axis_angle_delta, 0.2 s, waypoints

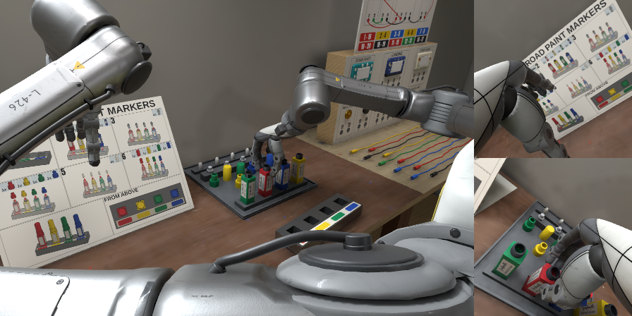R 639 -207 94, 1 0 -100, 100 1 1, 31, tips 15 27 134, 25 75 135, 6 75 135, -11 43 71. L 635 227 274, 0 0 -100, -100 0 0, 104, tips 9 10 133, 25 -112 135, 7 -113 135, -11 -113 131. Base. Camera 41 371 530, 70 -56 -44, -61 -79 3

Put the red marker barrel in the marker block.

right position: 0.0 0.0 -0.6; rotation: 0.25 0.60 -0.76 0.7; gripper: 2.6; thumb: 0.0 0.1 0.0; index: 0.0 -0.4 0.0; middle: 0.0 -0.5 0.0; ring: 0.0 0.0 0.0
left position: 0.0 0.0 0.0; rotation: -0.10 -1.00 0.02 0.1
base: 0.0 0.1 0.0
